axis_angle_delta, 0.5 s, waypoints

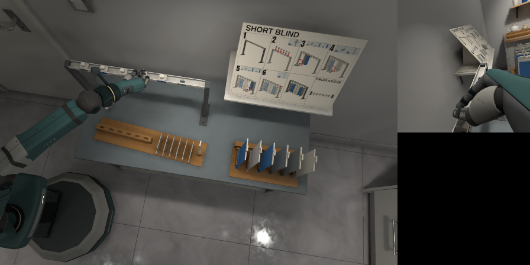R 551 631 390, -2 85 -53, 100 2 -1, 0, tips 15 40 124, 16 53 126, 6 44 74. Base. Camera 834 170 1316, -3 27 -96, 99 16 1

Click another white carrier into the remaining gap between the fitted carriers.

position: 0.1 0.1 -0.8; thumb: 0.0 1.1 -0.4; index: 0.2 -1.3 -0.4; middle: 0.0 0.0 -0.3
base: 0.0 0.0 0.0
